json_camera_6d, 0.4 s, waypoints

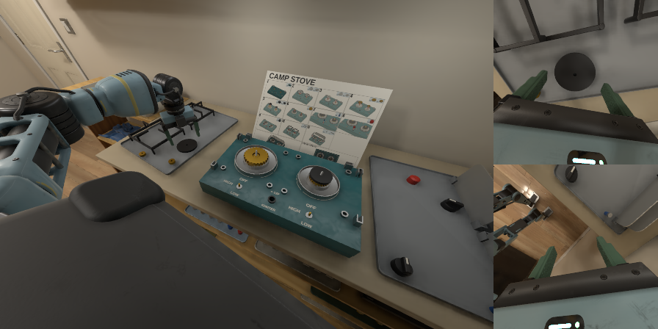R 423 203 156, -1 69 72, 89 -32 32, 76. L -261 -114 695, 0 69 72, 84 -39 38, 102. Base. Head 34 46. Camera 472, 0 -70 -72
{"right": {"position": [0.423, 0.203, 0.156], "rotation": [-0.448, -0.648, 0.616, 0.894, -0.316, 0.318], "gripper": 0.076}, "left": {"position": [-0.261, -0.114, 0.695], "rotation": [-0.541, -0.605, 0.584, 0.841, -0.389, 0.376], "gripper": 0.102}, "base": [0.000, 0.000, 0.000], "head": [0.586, 0.802]}

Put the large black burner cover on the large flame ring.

{"right": {"position": [0.423, 0.203, 0.156], "rotation": [-0.448, -0.648, 0.616, 0.894, -0.315, 0.318], "gripper": 0.076}, "left": {"position": [-0.263, -0.091, 0.719], "rotation": [-0.541, -0.607, 0.582, 0.841, -0.384, 0.381], "gripper": 0.102}, "base": [0.000, 0.000, 0.000], "head": [0.586, 0.802]}
